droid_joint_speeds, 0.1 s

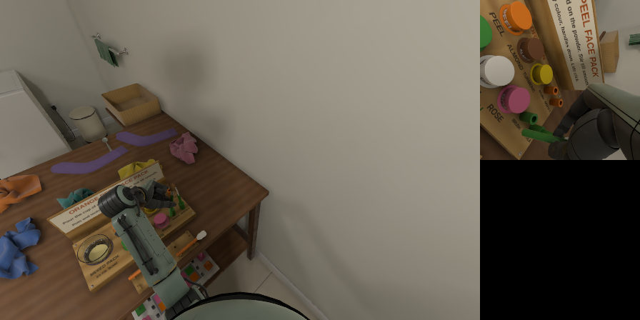R joints -42 21 104 -33 -95 -26, 581 268 135, 26 -61 -75, 77 60 -22, 0, tips 20 44 149, 22 69 150, 8 54 75, -14 52 67. Torso joints 630. Base. Head 0 44. Camera 112 0 814, 72 0 -70, 0 -100 0

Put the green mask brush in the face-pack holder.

[-0.08, 0.19, -0.44, -0.34, 0.26, -0.04, 1.00, 0.000, 0.000, 0.000, 0.000, 0.000, 0.000, 0.000, 0.000, 0.000, 0.000, 0.000, 0.000, 0.000, 0.000, 0.000, 0.00, 0.00, 0.00]
